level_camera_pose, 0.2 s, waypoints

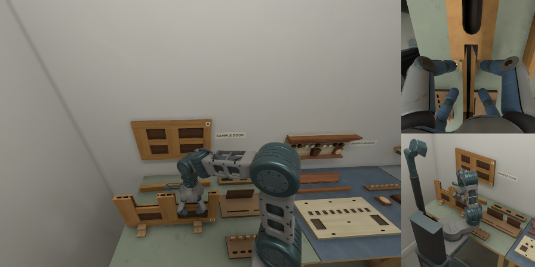R -41 618 368, 0 100 0, 66 0 75, 69, tips 0 -43 157, 44 0 157, 0 44 157, -41 0 157. Base. Camera 785, 0 52 86, 100 0 0
R490655342500600500566500575069t500500500i500500500m500500500r500500500 B500500500

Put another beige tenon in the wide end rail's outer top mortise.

R490649342500600500566500575071t500498500i501500500r496500500
